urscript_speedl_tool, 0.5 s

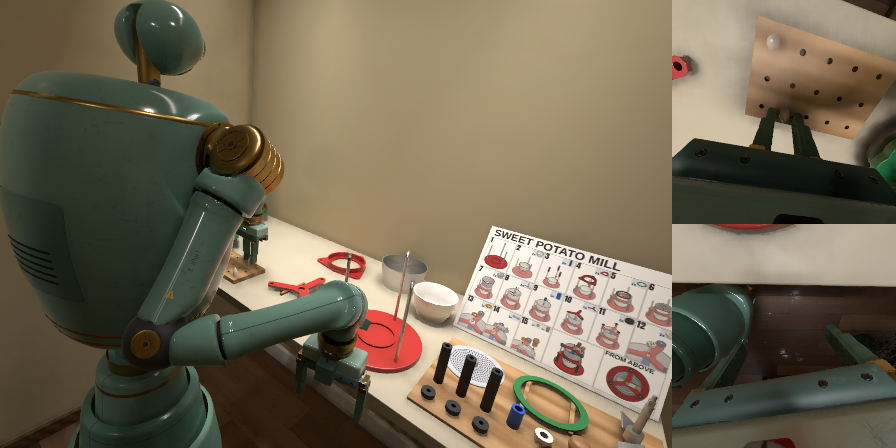R 44 509 473, 0 100 0, 91 0 -42, 110. L -230 469 965, 0 100 -1, -80 1 60, 24. Base. Camera 508, 4 32 95, 99 -11 0

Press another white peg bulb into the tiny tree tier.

speedl(in_tool([0.000, 0.000, 0.000, 0.00, 0.00, 0.00]), a=5) # right
rq_move(0) # right
speedl(in_tool([0.000, 0.000, 0.012, 0.00, 0.00, -0.02]), a=5) # left
rq_move(255) # left
set_base([0.000, 0.000, 0.000])
